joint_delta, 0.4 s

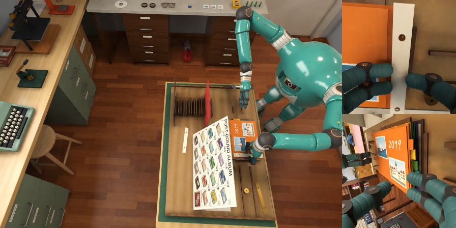R joints 152 65 -133 131 -19 -18 -48, 495 6 905, 42 75 -51, -28 -43 -86, 19, tips 0 -19 145, 12 18 146, -12 18 147. L joints 121 63 -87 68 -77 87 93, 640 267 864, 1 0 -100, 48 88 0, 14, tips 0 16 130, 12 -15 130, -12 -15 130. Torso joints 347. Base. Camera 1189 387 2002, -21 -43 -88, -89 45 0

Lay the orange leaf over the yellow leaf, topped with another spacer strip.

R500500500500500500500499t500500500i500500500m500499500 L492499499502497492500486t500496498i500504498m500502499 B500500500
